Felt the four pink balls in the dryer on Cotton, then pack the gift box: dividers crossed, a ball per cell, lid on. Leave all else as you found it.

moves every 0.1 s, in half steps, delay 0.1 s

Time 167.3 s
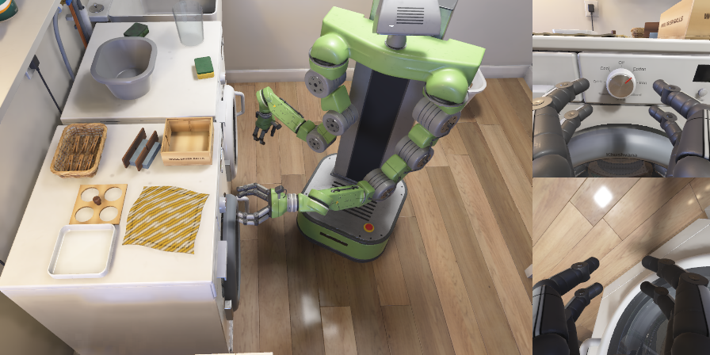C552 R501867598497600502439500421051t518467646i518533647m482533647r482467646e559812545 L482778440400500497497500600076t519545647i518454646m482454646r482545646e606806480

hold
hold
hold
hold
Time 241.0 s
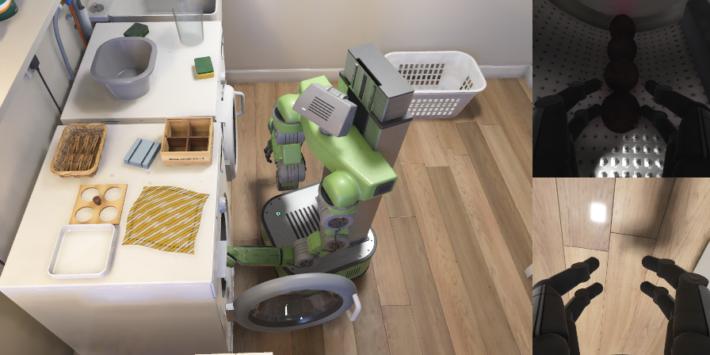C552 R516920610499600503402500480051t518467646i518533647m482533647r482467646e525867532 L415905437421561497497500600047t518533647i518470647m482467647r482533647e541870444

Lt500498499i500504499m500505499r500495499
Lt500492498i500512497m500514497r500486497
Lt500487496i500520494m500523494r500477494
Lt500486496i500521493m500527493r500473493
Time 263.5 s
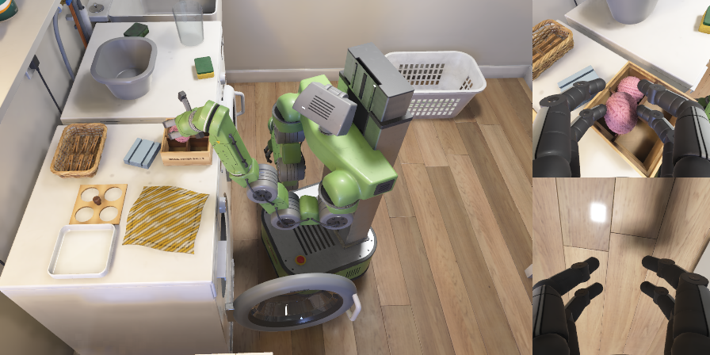C552 R516920610499600503402500480051t518467646i518533647m482533647r482467646e525868532 L433727479448566554577508564037t518527647i518473647m482475646r482527647e500757445

L481502496r500491497
Lm500507498
hold
L501498498m500507498
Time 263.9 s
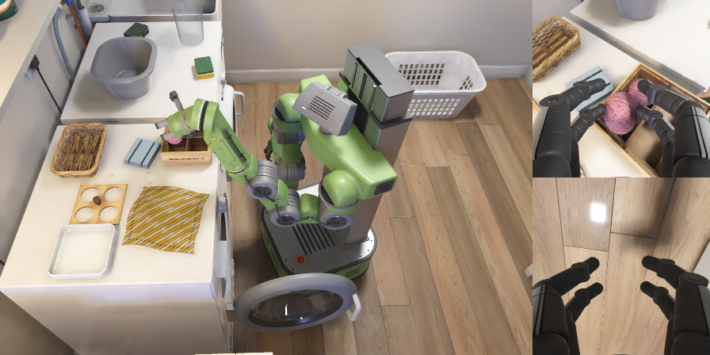C552 R516920610499600503402500480051t518467646i518533647m482533647r482467646e525868532 L429728478447567551575510565037t518527647i518473647m482473647r482526646e500753446

L501498498r500492498
hold
hold
L501508498
L502520497r500493499
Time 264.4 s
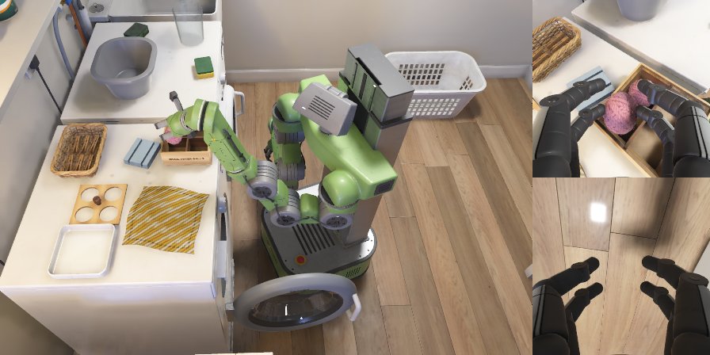C552 R516920610499600503402500480051t518467646i518533647m482533647r482467646e525868532 L429728478446567551575511565037t518527647i518473647m482473647r482526646e499753446

L502530497
L502532497
L501532498m500507498
L503532499
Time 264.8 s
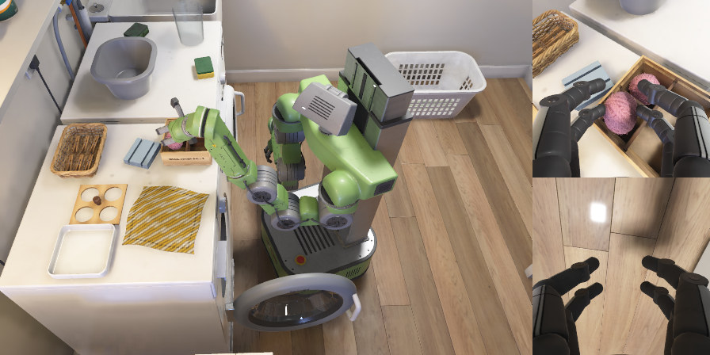C552 R516920610499600503402500480051t518467646i518533647m482533647r482467646e525868532 L429734478446567551575511565037t518527647i518473647m482473647r482527647e499759445

L503530499
L503524499
L503514499
L503504499m500507498
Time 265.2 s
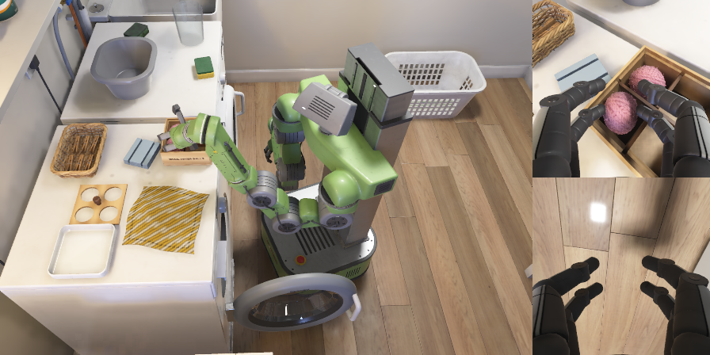C552 R516920610499600503402500480051t518467646i518533647m482533647r482467646e525868532 L429740478446567551575511565037t518527647i518473647m482473647r482527647e499766445

hold
hold
Lt500505500i500495500m500502498r500497499
Lt500508500i500492500m500497498r500502499
Lm500496499r500504499
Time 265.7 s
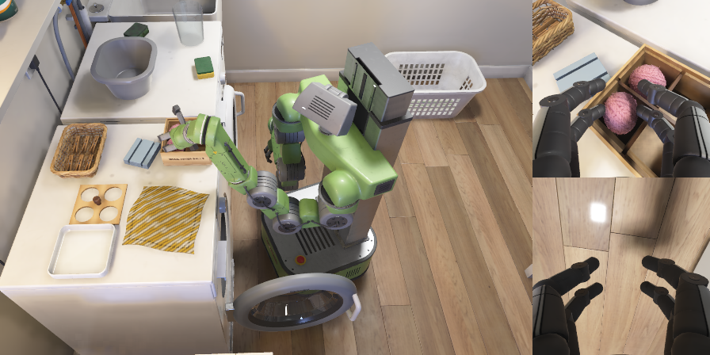C552 R516920610499600503402500480051t518467646i518533647m482533647r482467646e525868532 L429740478446567551575511565042t518529647i518471647m482472646r482527647e499766445

Lt500504500m500495500r500505499
Lm500495501r500506500
Lm500496501r500505501
Li500499500
